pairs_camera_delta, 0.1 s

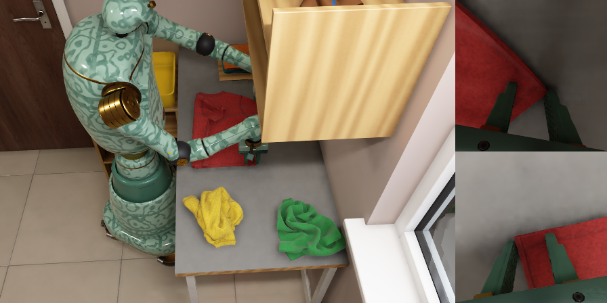R 97 38 1733, -1 62 78, -100 4 -4, 34. L 166 -194 1917, 0 62 79, 100 -4 3, 34. Base. Camera 2193, 0 -62 -78

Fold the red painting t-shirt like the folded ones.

R: position x=-1 y=+2 z=+3 rotation rx=+0.0 ry=+0.3 rz=+0.4 grip=-3 | L: position x=-1 y=+2 z=+2 rotation rx=+0.0 ry=+0.0 rz=-0.1 grip=-3 | base forward=+0 left=+0 turn_left=+0.0
